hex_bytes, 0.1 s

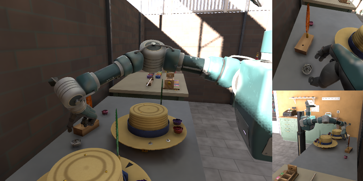R -233 323 609, -40 90 16, 50 8 86, 54, tips 15 13 125, 24 81 126, 6 81 126, -10 41 66, -22 39 60. Base. Camera 433, 0 28 96, 100 0 0

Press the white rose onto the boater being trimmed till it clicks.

82B81F8967D17FB7CF702800800800800800800800800800800800800800800800800800800
